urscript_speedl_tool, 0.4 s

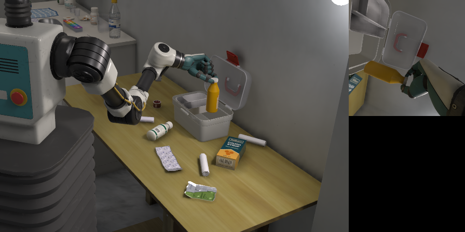R 175 708 1698, 80 40 -44, 48 1 88, 11, tips 15 30 124, 15 66 125, 6 45 63, -10 43 56, -22 42 51. Camera 965, 2 46 89, 100 -4 0

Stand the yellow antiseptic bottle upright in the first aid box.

speedl(in_tool([0.040, 0.038, -0.079, 0.00, 0.00, 0.00]), a=5)
rq_move(255)
set_thumb([0.000, 0.000, 0.000])
set_index([0.000, 0.000, 0.000])
set_middle([0.000, 0.000, 0.000])
set_ring([0.000, 0.000, 0.000])
set_little([0.000, 0.000, 0.000])
